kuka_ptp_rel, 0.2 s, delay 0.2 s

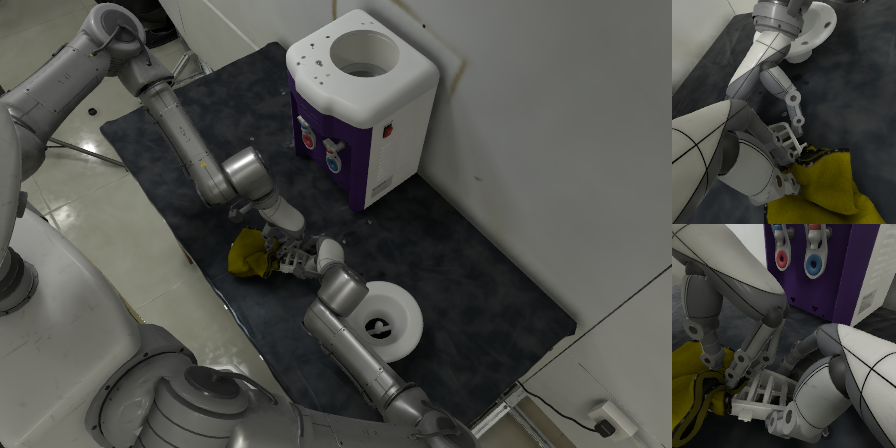R joints 33 48 -77 115 15 -31 86, 480 -27 28, -21 53 -82, 93 37 0, 40, tips 14 21 134, 25 79 135, 7 76 135, -11 72 131. L joints 78 42 -111 120 47 -35 56, 455 24 55, -27 12 -96, -47 85 24, 5, tips 15 -32 136, 26 -52 135, 6 -54 137, -11 -51 131. Torso joints 752. Base. Camera 100 -424 1088, 41 32 -85, 64 -77 1

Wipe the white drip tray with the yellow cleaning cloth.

R: GRIP(25.3)
L: PTP_REL {A1 0.12, A2 -0.81, A3 0.32, A4 -0.31, A5 0.21, A6 -0.40, A7 0.36}
L: GRIP(0.0)
